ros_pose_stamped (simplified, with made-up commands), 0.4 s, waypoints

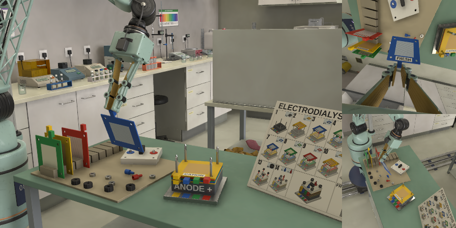R 613 -211 1123, -25 -42 -87, 92 -38 -8, 16. Base. Camera 1005 -1465 1397, -15 96 -23, 99 15 -3
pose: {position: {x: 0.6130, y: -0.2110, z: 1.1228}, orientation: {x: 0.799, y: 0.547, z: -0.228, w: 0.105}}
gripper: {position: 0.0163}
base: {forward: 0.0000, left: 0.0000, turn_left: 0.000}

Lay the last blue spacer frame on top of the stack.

pose: {position: {x: 0.7190, y: -0.2708, z: 1.1209}, orientation: {x: 0.795, y: 0.606, z: -0.040, w: -0.008}}
gripper: {position: 0.0108}
base: {forward: 0.0000, left: 0.0001, turn_left: 0.000}
